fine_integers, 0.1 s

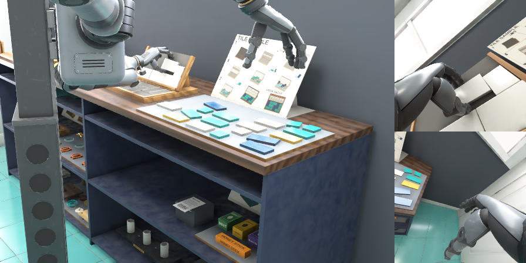R 431 -387 333, 0 -1 -100, 100 0 0, 96, tips 17 -13 122, 29 106 123, 6 107 125, -18 107 121. L 425 694 127, 78 36 -50, -45 -22 -86, 54, tips 17 -11 123, 27 -82 125, 6 -81 125, -13 -42 57. Base. Camera -33 -1364 528, 27 91 -33, 96 -28 3
43094,-38674,33331,22162,22170,-108,9600,1685,-1272,12193,2906,10597,12349,560,10701,12461,-1797,10680,12108,42469,69382,12700,-18378,11629,-6776,5414,1656,-1084,12347,2671,-8162,12493,560,-8133,12474,-1350,-4227,5687,0,0,0

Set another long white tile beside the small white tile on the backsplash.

43102,-38682,33326,22162,22171,-108,9600,1682,-1267,12195,2905,10594,12350,560,10697,12462,-1797,10676,12109,42628,68898,12787,-18389,11629,-6775,5556,1708,-961,12348,2639,-8119,12497,560,-8117,12477,-1326,-4148,5729,-1,2,-2
